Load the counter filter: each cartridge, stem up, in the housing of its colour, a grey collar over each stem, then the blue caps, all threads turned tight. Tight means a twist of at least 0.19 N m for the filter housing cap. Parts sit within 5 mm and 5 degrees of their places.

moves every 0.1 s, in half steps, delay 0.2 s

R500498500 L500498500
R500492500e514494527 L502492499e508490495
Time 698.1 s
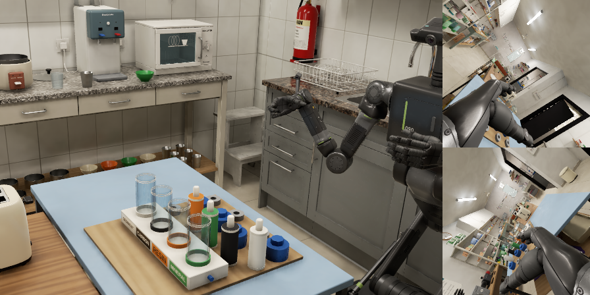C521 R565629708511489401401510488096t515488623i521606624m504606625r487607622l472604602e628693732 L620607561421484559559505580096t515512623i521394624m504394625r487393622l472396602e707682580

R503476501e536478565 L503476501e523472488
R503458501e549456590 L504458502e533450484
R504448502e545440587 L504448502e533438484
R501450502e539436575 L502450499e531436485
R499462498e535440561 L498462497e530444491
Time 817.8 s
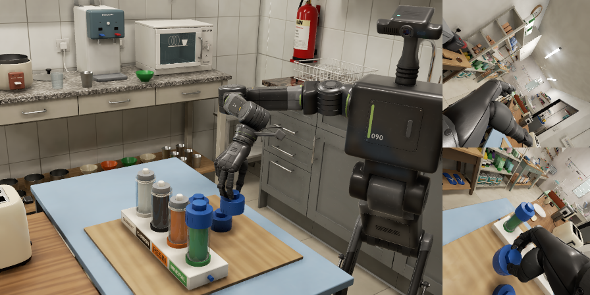C521 R508649563500600500441500419028t515524624i524567626m507568625r490541557l478541552e510611661 L620595485404484522521505598096t515512623i521394624m504394625r487393622l472396602e703665538

R419428461500480500500
R415430461500480500500r500501499l500501499
R415432461498478501500
R416438460498478501500
R422466461498480501500
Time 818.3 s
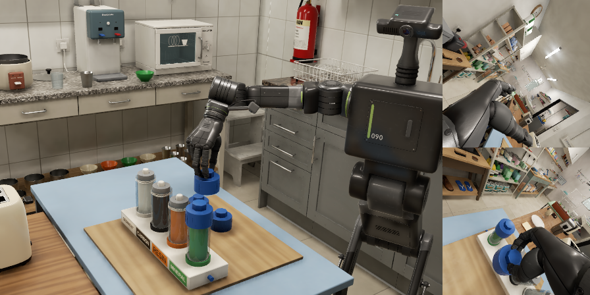C521 R488631554501600500456501410028t514524624i524567626m507568625r490542556l478542551e509607649 L620595484404484522521505598096t515512623i521394624m504394625r487393622l472396602e703665538

R433500468499484503500
R455528481499490503500
R481536493
R498526501
hold
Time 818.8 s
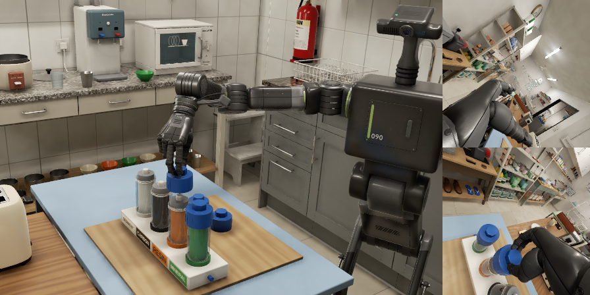C521 R474632547500600500467500406028t514524624i524567626m507568625r490542556l478542551e510607638 L620595484404484522521505598096t515512623i521394624m504394625r487393622l472396602e703665538

hold
hold
hold
R502506503
R503516505
R503524505
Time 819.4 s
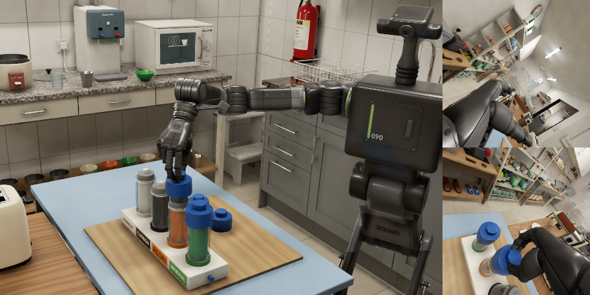C521 R474633547500600500467500406028t514524624i524567626m507568625r490542556l478542551e510608639 L620595484404484522521505598096t515512623i521394624m504394625r487393622l472396602e703665538

R504526502
R503524501e499502506
R503522501
R503516501500500500500
R503512501500504500500t505537485m499481492r499501500
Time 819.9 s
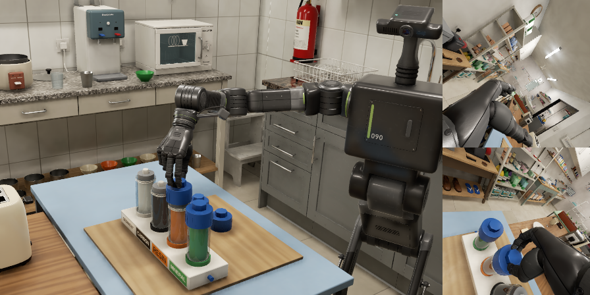C521 R474640547500600500467500406028t514524624i524567626m507568625r490542556l478542551e509610641 L620595484404484522522505598096t515512623i521394624m504394625r487393622l472396602e703665538

R501506502500532500500
R501502502500562500500
R499500503500590500500
R499500503500600500500
R499500503500600500500
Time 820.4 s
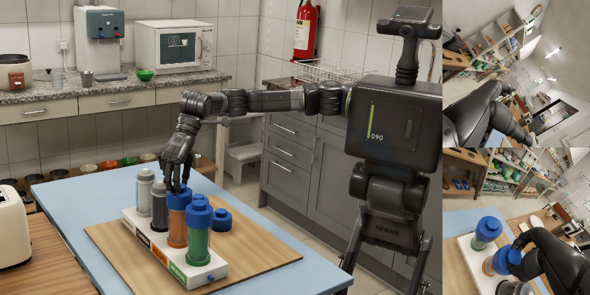C521 R474642547500600500443500418028t515524624i524567626m507568625r490543556l478542551e510610641 L620595484404484522521505598096t515512623i521394624m504394625r487393622l472396602e703665538

R499498503500590500500
R499498503500558500500
hold
hold
hold
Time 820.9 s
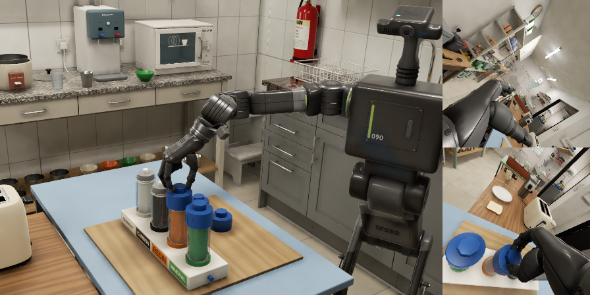C521 R474643547500600500404500473028t515524624i524567625m507568625r490543556l478542551e511610632 L620595484404484522521505598096t515512623i521394624m504394625r487393622l472396602e703665538

hold
Rt502522494i498488497m499489496
R499496503t500502500i500499500m500499500
Rt500499500i500501500m500501500
R501496502501500502500t500499500i500502500m500502500
R504496502497500514500t500499500i500502500m500502500
R507494503492500526500t500499500i500503500m500503500e496500524
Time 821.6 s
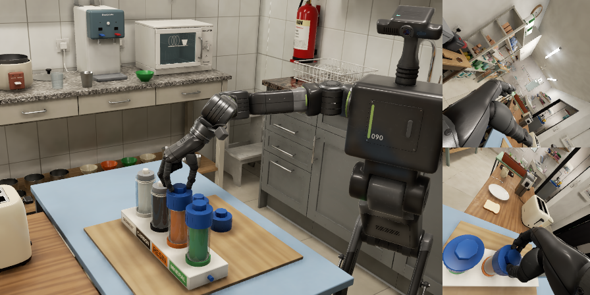C521 R474642547500600500404500473033t516521625i524569626m507569626r490543556l478542551e511609631 L620595484404484522521505598096t515512623i521394624m504394625r487393622l472396602e703665538

R509492504491500534500t499494500i500507500m500507500r500499502l500499501
R511490503490498537500t499493499i500508499m500507499r500500504l501498505
R511492503490498537500t499496500m500505500r500499504l501497505
R509494504491500534500m500502500r500498507l501499503
R508500502493500523500t500502500l500500502
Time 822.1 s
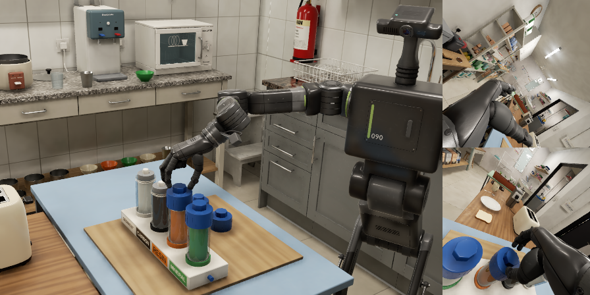C521 R475641548473596492408472474048t515514624i524577625m507577625r490542560l478540555e510611637 L620595484404484522522505598096t515512623i521394624m504394625r487393622l472396602e703665538

R504508500496500512500t500503500r500499504l500500502
R499510484499496503500t501503500r500500502
R494510468501494502500t502503500l500500502
R484510458503492501500r500500501
R473510460501492502500
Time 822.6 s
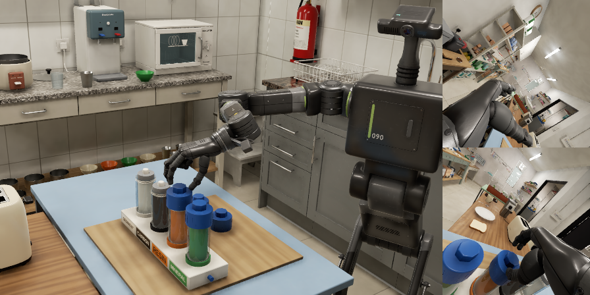C521 R476640545463592488412461473048t514515624i524578625m507577625r490540565l478540557e510612636 L621595485404484522521506598096t515512623i521394624m504394625r487393622l472396602e703665538

R462510472500490500500l501500501
R458508486500490500500
R456506501500490500500
R458506512500490500500t499497501l500499501e495492519
R463506523500492500500e495494529
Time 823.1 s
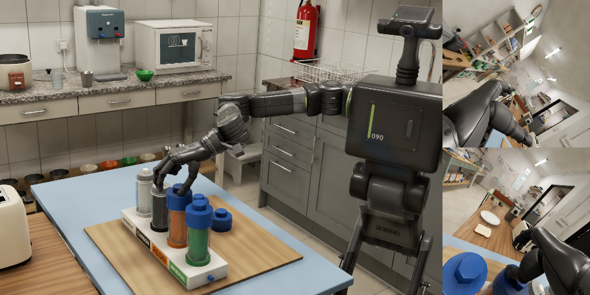C521 R468641538464592486414461466043t516520624i524578625m507577625r490540566l479540559e511612633 L620595484404484522521505598096t515512623i521394624m504394625r487393622l472396602e703665538

R468506536500492500500t497496501
R481506545500490500500t494495500
R493506554501490502500t491492500l501500500
R513506551503490501500t490489500
R526506542502490499500t492486500
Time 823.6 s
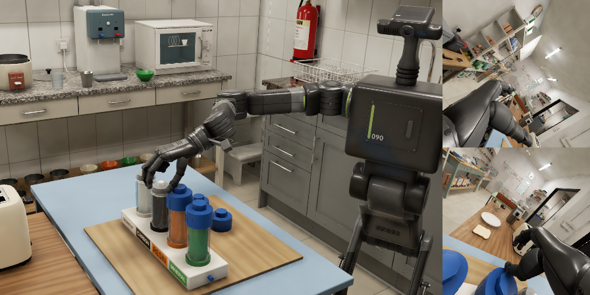C521 R462641545465592482417460460037t518525624i524578625m507577625r490540566l478539560e509611643 L620595484404484522522505598096t515512623i521394624m504394625r487393622l472396602e703665538

R537504526500490500500t496487500
R542506514500490500500t498488500
R545508500502490499500t500489500
R542508488502490499500t501489501
R539508476502490499500t503489501
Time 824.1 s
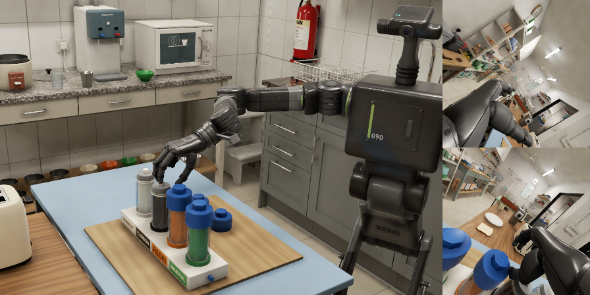C521 R470641551465592480421460454045t510518623i524578625m507577625r490540566l479539560e509611652 L620595485404484522522505598096t515512623i521394624m504394625r487393622l472396602e703665538

R532508464502490499500t504490501
R519510458501490497500t505491501
R505510455501490497500t506491501e500498469
R491510456500490500500t506492501
R480512461500490500500t506493501
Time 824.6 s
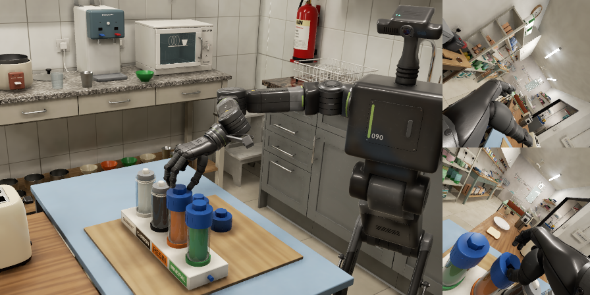C521 R476641543468592477425461447048t512514624i524578625m507577625r490540566l479539560e509612647 L620595485404484522521505598096t515512623i521394624m504394625r487393622l472396602e703665538

R468512471500490500500t506495501
R461512482500490500500
R457514496500490500500t504497500
R458514507500492500500t501499500
R461514524500492500500t498500500
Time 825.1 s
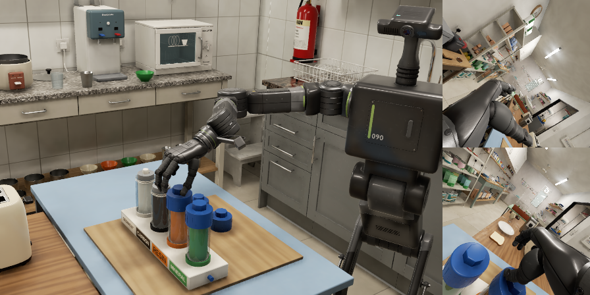C521 R469640537470592475430461441051t520511625i524578625m507577625r490540566l479539560e509611642 L621595485404484522521505598096t515512623i521394624m504394625r487393622l472396602e703665538

R464514537501492502500t495500500
R474512549501492502500t493499500
R486510558501490502500t489494500
R505508558501488502500t487487501
R523508549500488500500t485481501
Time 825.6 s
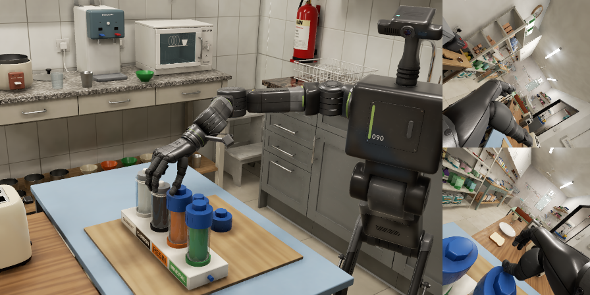C521 R463641542472592473434461436034t525528623i524578625m507577625r490540566l479539560e509611650 L620595484404484522521505598096t515512623i521394624m504394625r487393622l472396602e703665538

R540504530500488500500t489483500
R544504515500490500500
R546504498502490499500t495489500
R540504489503492498500t499490501
R526504489511494491500t502491501e497490480
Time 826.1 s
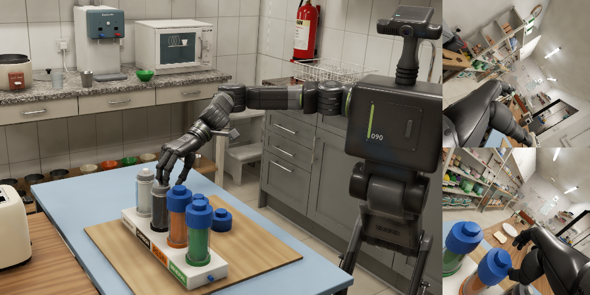C521 R471641550474592470440460431046t508516623i524578625m507577625r490540566l479539560e510611659 L620595485404484522522505598096t515512623i521394624m504394625r487393622l472396602e703665538

R510504489520498483500t506492501e496486467
R496498490526500477500t506500501e494478449
R496502493531500474500t505506500e497486446
R496502493531500474500t504508500e498482436
R499504494529498475500
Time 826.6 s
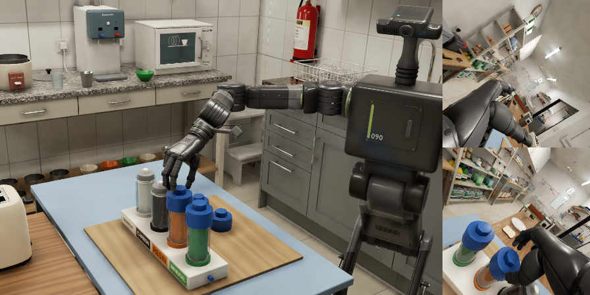C521 R474643548488598486437482424053t513509625i524578625m507577625r490540566l479539560e509607651 L620595484404484522521505598096t515512623i521394624m504394625r487393622l472396602e703665538

R501500497518500484500
hold
R502496503t500501500
hold
hold
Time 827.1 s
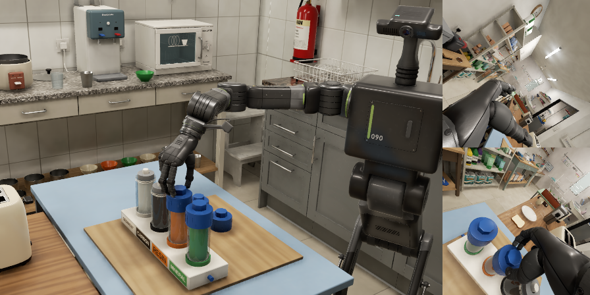C521 R474644547500600500436500423047t515516624i524578625m507577625r490540566l479539560e509605642 L620595484404484522521505598096t515512623i521394624m504394625r487393622l472396602e703665538

hold
R502498499500502500500t500503500i499498501m500497500
R501498502500506500500t500505500i499495501m500495500
R501496502500510500500m500495500
R501496502501510502500t500505500i500494500m500495500
Rt500504500i500494500m500495500
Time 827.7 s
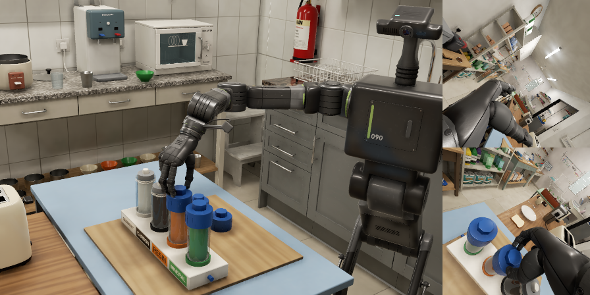C521 R474644547500600500434500425040t515519624i523575626m507574625r490540566l479539560e509605642 L620595484404484522521505598096t515512623i521394624m504394625r487393622l472396602e703665538

R503498501500502500500t500499500i500494500m500495500
Rt500499500i500494500m500495500
R503498501500502500500t500502500i500498500m500499500
R503498501500510500500t501517496i499492497m499493497r500500499l500500499
R504498502500520500500t503531491i498486495m499487494r500500497l500500497
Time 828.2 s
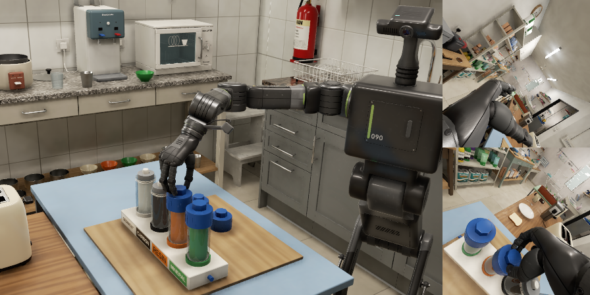C521 R474644547500600500431500427033t515520625i524568626m507568626r490540566l479539560e509605641 L620595484404484522521505598096t515512623i521394624m504394625r487393622l472396602e703665538

R502496503500528500500t505539485i498481493m499482492l501500497
R501496502500530500500r500500497
R501496502500532500500i497480493m499481492r500500497l501501497
R501496502500532500500
R501496502501524502500t509537486r500500497
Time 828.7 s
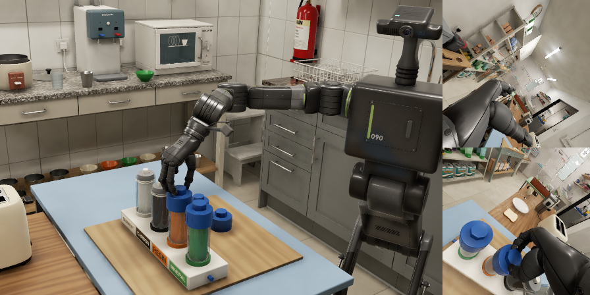C521 R474644547500600500419500442028t512524624i525566625m506567625r490540563l479539557e510605639 L620595484404484522521505598096t515512623i521394624m504394625r487393622l472396602e703665538

R499496503501518502500r500501497l500500498
R499496503500512500500
R499496503500512500500t511537485r500501497l500500498
R500496504500512500500
R500496504500512500500
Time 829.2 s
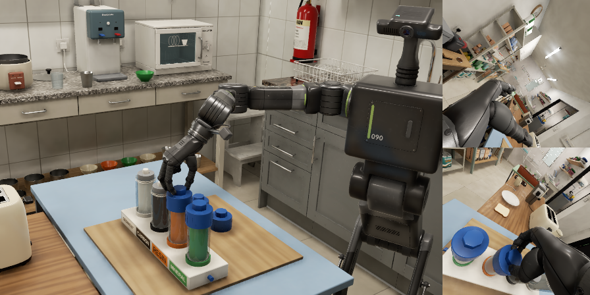C521 R474644547500600500410500456028t511524624i524566625m505567625r490541559l479540553e510605636 L620595484404484522521505598096t515512623i521394624m504394625r487393622l472396602e703665538

R499496503500512500500r500501499l500501499
R499496503500512500500
R499496503500512500500t512538485
R500496504500512500500r499501499l500501499
R500496504500512500500
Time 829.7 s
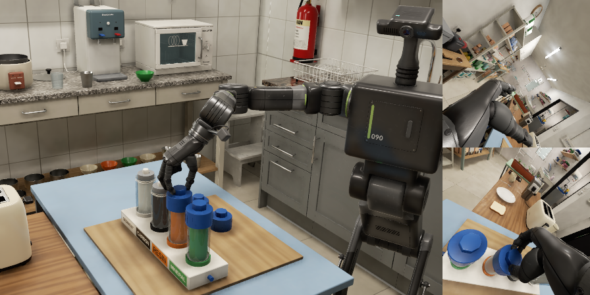C521 R474644547500600500407500464028t511524624i524566625m505567625r490542557l478541551e510605634 L620595484404484522521505598096t515512623i521394624m504394625r487393622l472396602e703665538

R499496503500512500500
R499496503500514500500
R500496504501514502500t513538485r500501500
R501498502500500500500
hold
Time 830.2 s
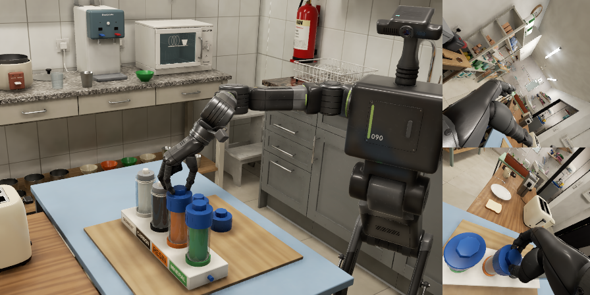C521 R474644547500600500404500473028t511524624i524566625m505567625r489542556l478542551e511605632 L620595484404484522521505598096t515512623i521394624m504394625r487393622l472396602e703665538

Rt514538484
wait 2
R501496502t512534488i497482494m500484493
Rt506516496i498492498m500492497
Rt500499500i500501500m500500501
Rt500499500m500501500
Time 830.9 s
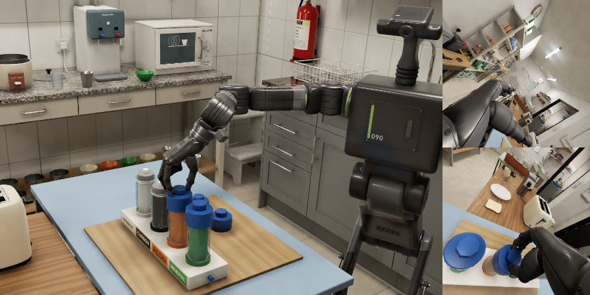C521 R474644547501600500404501471028t512523624i525566625m505567625r490543556l478542551e511605633 L620595484404484522522505598096t515512623i521394624m504394625r487393622l472396602e703665538

Rt500499500i500502500m500502500
R503494501t501499500i500502500m500502500
R503480501t501497500i500504500m500504500
R505462504t502492500i499509500m500509500r500498503l500498504
R514442519t502491500i499511500m500511500r500499503l500499503
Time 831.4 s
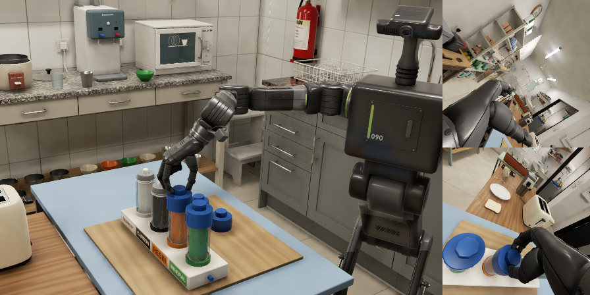C521 R474643547500600500404500472035t512520624i525570625m505570625r490543556l478542551e511604632 L620595484404484522522505598096t515512623i521394624m504394625r487393622l472396602e703665538

R528436537t502494500m501508500r500498506l501498506
R542464561r500499504l501499503
R555508577t501500500
R558544586r500500502l500500502e495516590
R559558584r500500502e500516587
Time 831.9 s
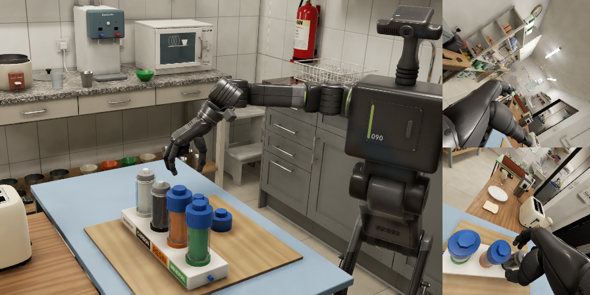C521 R481634558500600500404500472053t514512624i524580625m506580625r490541562l478539556e509602643 L620595484404484522522505597096t515512623i521394624m504394625r487393622l472396602e703665538

R558562582t500501500r500500502e504514587
R558560579r500500502l501500502
R556562578r500500502
R554566575500502500500
R547574565r500499501
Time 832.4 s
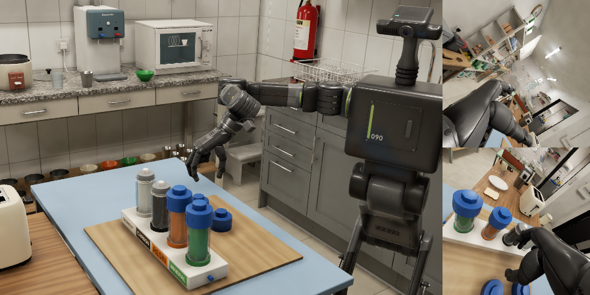C521 R495649578500600500404500472053t515513624i524580625m506580625r490541565l479539559e510606664 L620595484404484522522505598096t515512623i521394624m504394625r487393622l472396602e703665537

R538582554
R528588537
R516586523
R508572509
R502552503
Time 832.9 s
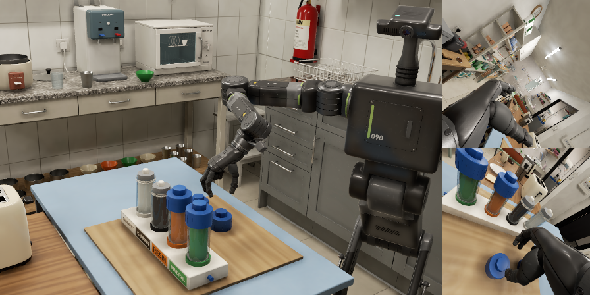C521 R503670590500600499404500473053t515513624i524580625m506580625r490540566l479539559e513610674 L620595485404484522522505598096t515512623i521394624m504394625r487393622l472396602e703665537

R501528502
hold
hold
R502496499
hold
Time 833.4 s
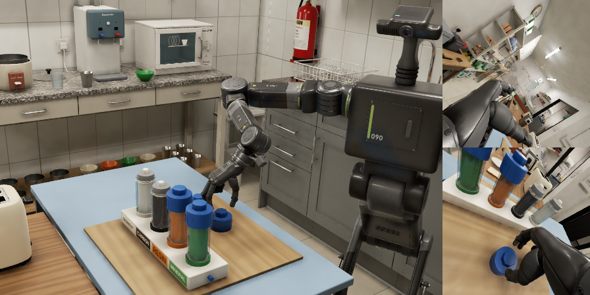C521 R504677591500600500404500473053t515513624i524580625m506580625r490540566l479539559e513611674 L620595485404484522521505598096t515512623i521394624m504394625r487393622l472396602e703665537

hold
R502514499500498500500t500503500i500497500m500497500
R499528498t500505500i500495500m500495500
R500530500t500505500m500495500
R500518500t500505500i500495500m500495500
R500508500t500504500i500495500m500495500
Rt500504500i500495500m500495500
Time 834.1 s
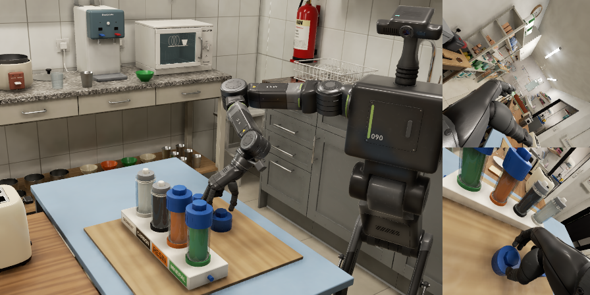C521 R503682590500600500404500472044t515517624i524576625m506576625r490540566l479539559e513613673 L620595485404484522521505598096t515512623i521394624m504394625r487393622l472396602e703665537

Rt500504500i500495500m500495500
Rt500504500i500495500m500495500
Rt500504500i500495500m500495500
Rt500501500i500499500m500499500
Rt501515496i499494498m500494497r500500499l500500499
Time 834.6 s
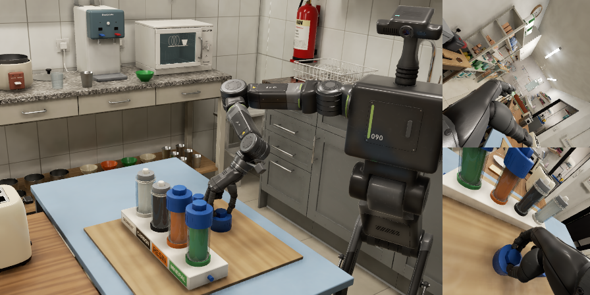C521 R503682590500600500404500472032t515521625i524569626m506569626r490540566l479539559e513613673 L620595485404484522521505598096t515512623i521394624m504394625r487393622l472396602e703665537

Rt503529491i498488496m499487494r500500497l500500497
Rt504538485i498482494m499482492
R502496499t504536486r500500497
R502480499t503536486i498481494m500481492r500500497l501501498
R502458499l501501498
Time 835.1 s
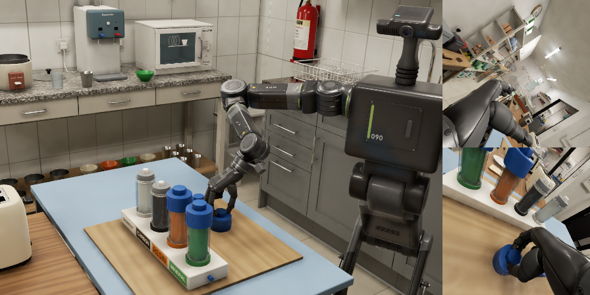C521 R503682590500600500404500472028t515525624i524568625m506568625r490540563l479539557e513613673 L620595485404484522521505598096t515512623i521394624m504394625r487393622l472396602e703665537

R499428498501498502500r500500497l501501498
R495406496501496502500r500500497l500500498
R483392492500492500500
R469392484500488500500t504536486r500501497l500500498
R451396474500480500500e497474499
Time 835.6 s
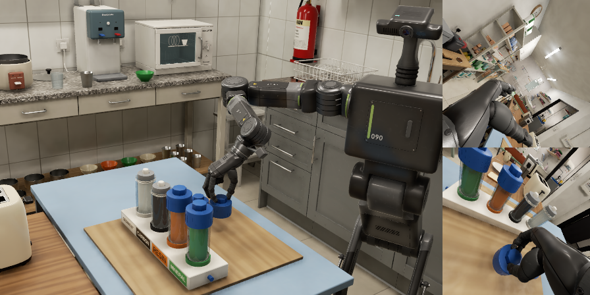C521 R502665589499600500405499469028t515524624i525567625m507568625r490540559l479540553e514609675 L620595485404484522521505598096t515512623i521394624m504394625r487393622l472396602e703665537

R439408467502474499500
R427416463500470500500t505536485r500501499l500501499
R421424460500468500500
R417426457498466501500
R417426457500466500500t505536486r499501499l500501499
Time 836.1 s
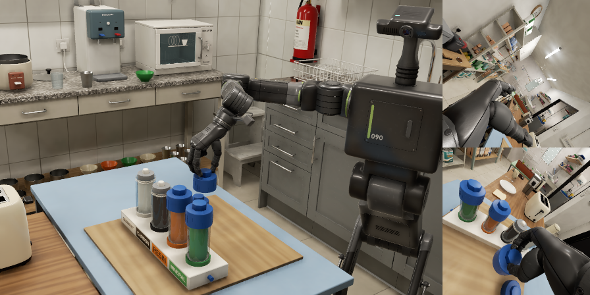C521 R486643581500600500414500450028t515524624i525567625m507568625r490541557l478541552e513605672 L620595485404484522521505598096t515512623i521394624m504394625r487393622l472396602e703665538

R417428457501466502500
R420434458499468503500
R424460460499468503500
R432494467498472501500
R457524480498482501500
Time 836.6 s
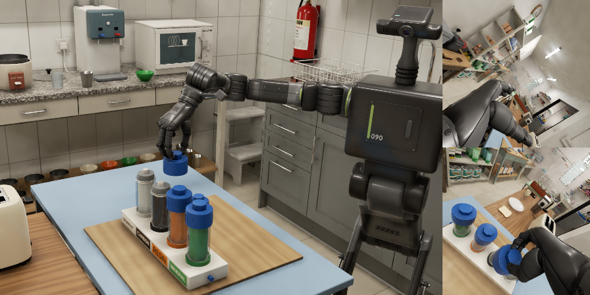C521 R466627571500600500431500427028t516524624i525567625m507568625r490542556l478542551e510602658 L620595484404484522521505598096t515512623i521394624m504394625r487393622l472396602e703665538

R481536493
R498528501
R504508502501500502500
R504498502
hold
